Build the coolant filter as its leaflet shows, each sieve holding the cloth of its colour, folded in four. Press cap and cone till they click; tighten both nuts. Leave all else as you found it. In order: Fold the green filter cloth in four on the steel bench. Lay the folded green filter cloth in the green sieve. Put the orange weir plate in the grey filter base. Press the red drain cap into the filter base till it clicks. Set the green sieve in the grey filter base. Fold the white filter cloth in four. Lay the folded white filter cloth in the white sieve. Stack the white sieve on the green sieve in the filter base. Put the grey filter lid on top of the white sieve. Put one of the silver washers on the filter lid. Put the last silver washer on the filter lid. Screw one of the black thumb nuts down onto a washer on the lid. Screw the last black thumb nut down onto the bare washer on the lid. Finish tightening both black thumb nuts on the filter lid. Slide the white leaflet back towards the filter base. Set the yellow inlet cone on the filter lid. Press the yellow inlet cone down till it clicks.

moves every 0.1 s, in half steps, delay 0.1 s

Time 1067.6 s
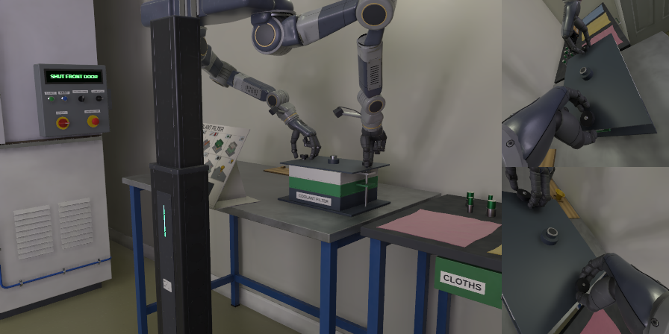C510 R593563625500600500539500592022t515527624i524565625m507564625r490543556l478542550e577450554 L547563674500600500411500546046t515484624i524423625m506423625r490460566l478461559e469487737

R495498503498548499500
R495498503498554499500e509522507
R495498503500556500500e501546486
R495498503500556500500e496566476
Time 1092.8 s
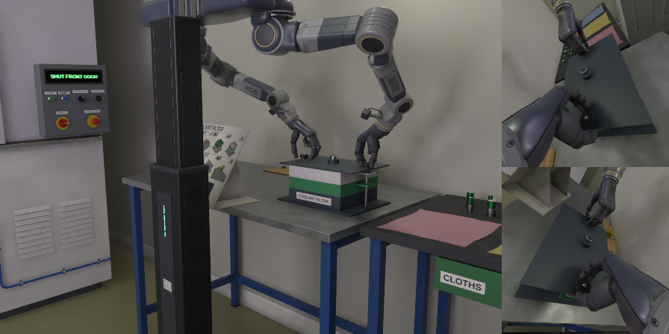C510 R593563625500600500459500591023t516527625i524565625m506565625r490543556l478542551e576466549 L547563675500600500411500546046t515484624i524423625m506423625r490460566l478461559e469486737

R496498502500554500500
R496498502501554498500
R496498502501554498500
R496498502500554500500
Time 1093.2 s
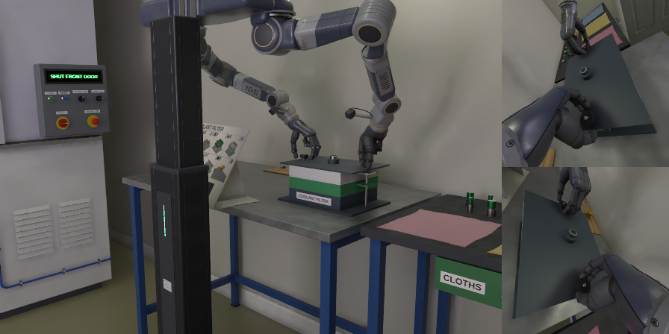C510 R593563625500600500499500600023t515527625i524565625m506565625r490543556l478542551e574460546 L547563674500600500411500546046t515484624i524422625m506423625r490460566l478461559e469487737

R498498503500552500500
R498498503498544499500
R496496505500540497500e519472540
R496496505501542498500e512490524
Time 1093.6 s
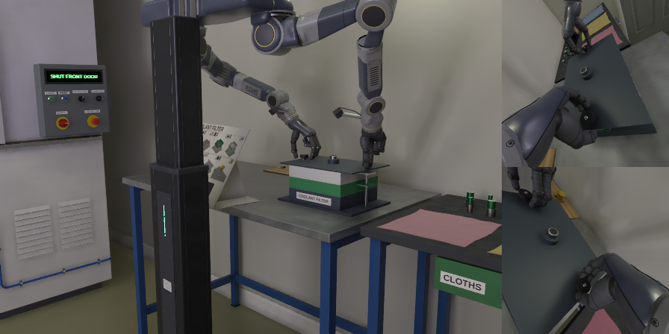C510 R593563625500600500540500591023t515527625i524564625m506565625r490543556l478542551e578450555 L547563675500600500411500546046t515484624i524423625m506423625r490460566l478461559e469486737

R498498503500548500500e511502519
R498496503498552499500e510512513
R498498503498554499500e507528501
R498498503498538499500e504528495
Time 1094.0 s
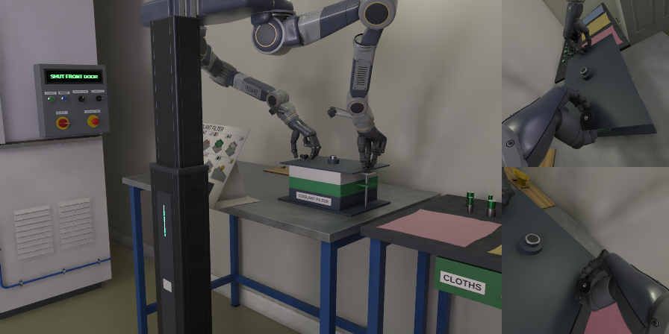C510 R593563625500600501568500573023t515527625i524564625m506565625r490543556l478542551e579451557 L547563674500600500411500546046t515484624i524423625m506423625r490460566l478461559e469486737

R497496500498516499500
hold
R498498503t504526491i498490497m500488496
Rt503521494i498492498m500490497
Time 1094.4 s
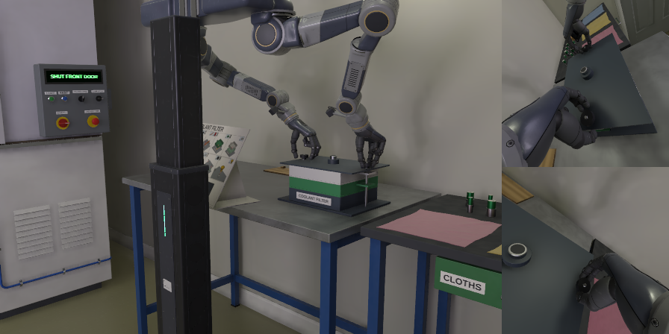C510 R593563625500600500580500560023t515527624i524565625m506565625r490543556l478542551e579455556 L547563675500600500411500546046t515484624i524422625m506423625r490460566l478461559e469486737

R498496503501514498500t504523492i498491497m500490496r500501500e501514498
R498498503501536498500t504526491i498489497m500488495e499544489
R499498502500550500500t504529489i499488496m500487494e499560492
R499498502500554500500t505530489i499488496m500486494
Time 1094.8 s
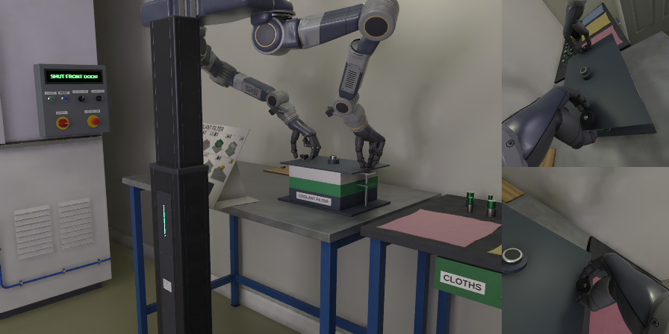C510 R593563625500600500587500549023t515527624i523565625m506565625r490543556l478542551e579459554 L547563674500600500411500546046t515484624i524422625m506423625r490460566l478461559e469487737

R499498502500556500500
R499498502500556500500i498488496e512548527
R498498503498556499500
R498498503498554499500
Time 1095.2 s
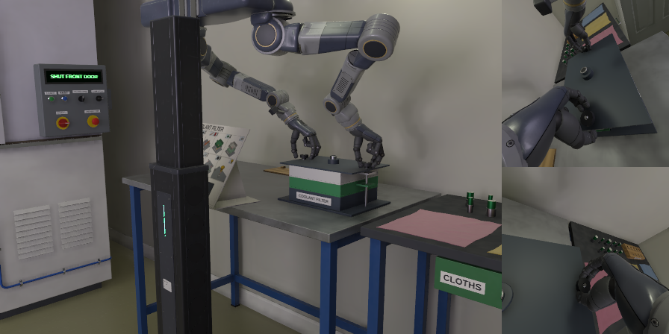C510 R593563625500600501600500509023t515527624i524565625m507565625r490543556l478542551e580471557 L547563675500600500411500546046t515484624i524422625m506423625r490460566l478461559e469486737

R497498500500554500500e507546533
R497498500500556500500
R496498502500556500500e504544536
R496498502500556500500
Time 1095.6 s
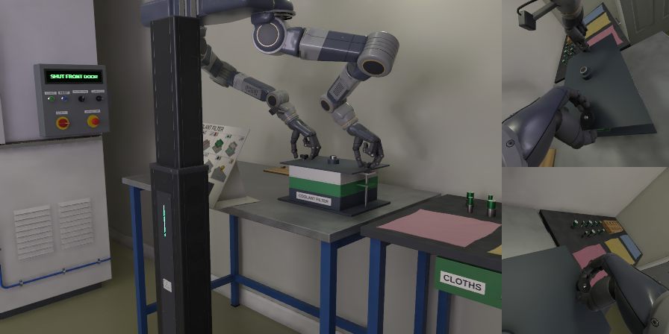C510 R593563625500600500595500468023t515527624i524565625m507565625r490543556l478542551e582481563 L547563675500600500411500546046t515484624i524423625m506423625r490460566l478461559e469487737

R499498502498554499500
R497498500498554499500e498538534
R497498500500542500500
Rt504525491i498489496m499488495
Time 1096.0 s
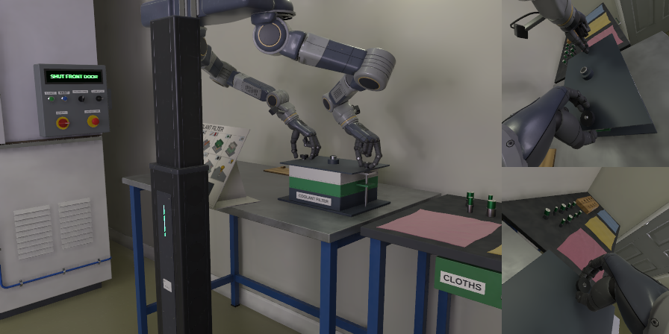C510 R593563625500600500574500433023t515527624i524565625m507565625r490543556l478542551e581490570 L547563675500600500411500546046t515484624i524423625m506423625r490460566l478461559e469487737

Rt503521493i498491497m499490496
hold
R497496500t503523493m500489496
Rt502511497i500495499m500494498
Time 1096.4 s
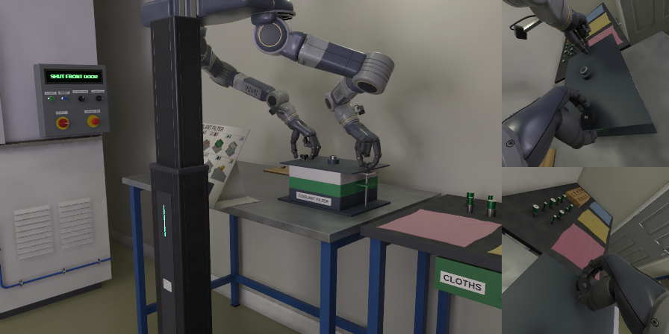C510 R593563625500600500568500427024t516527624i523566625m506566626r490543556l478542551e581492571 L547563675500600500411500546046t515484624i524423625m506423625r490460566l478461559e469487737

Rt500499500i501500500m501500500
Rt500498500i500501500m500501500
Rt500497500i499503500m500503500
Rt500497500i499504500m500504500
Rt500492500i500509500m500509500r500498502l500499502
Rt500492500m500508500r500499503l500499503
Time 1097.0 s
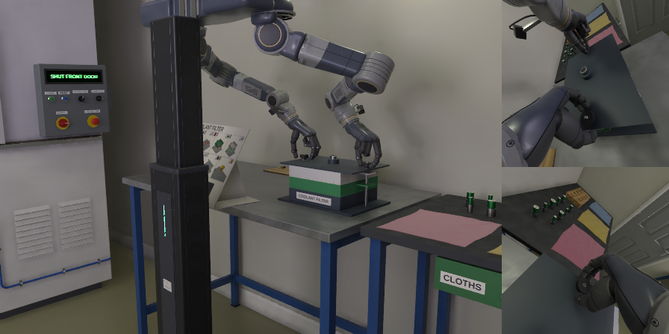C510 R593563625500600500568500427030t515524624i523569625m507569626r490543556l478542551e581492571 L547563675500600500411500546046t515484624i524422625m506423625r490460566l478461559e469487737

Rt500494500r500498507l501498506
Rt500498500r500500505l501499503
Rr500499503l501498504
Rr500500502l501499503
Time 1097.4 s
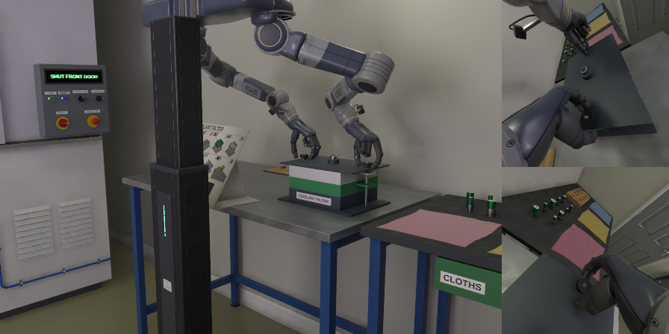C510 R593563625500600500568500427045t515517625i523577625m507577626r490541562l478540556e581492571 L547563675500600500411500546046t515484624i524423625m506423625r490460566l478461559e469487737

Rr500500502
Rr500500502l500500502
Rr500500502
Rl500500501
R497500500500484500500r500499501
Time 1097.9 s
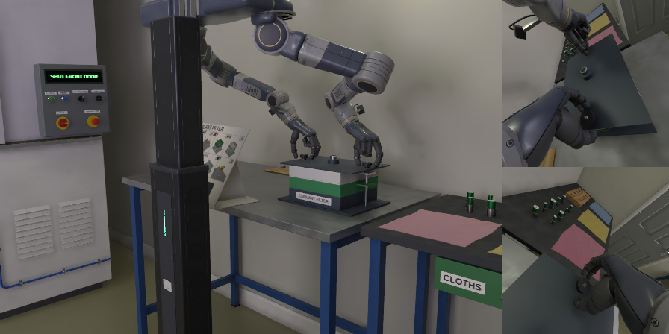C510 R593563625500600500568500427045t515517625i523577625m507577626r490541565l479539559e581492571 L547563675500600500411500546046t515484624i524422625m506423625r490460566l478461559e469487737

R497500500500456500500
R498498499500438500500e505454471
R497498498500434500500
R497498498500434500500e502444466
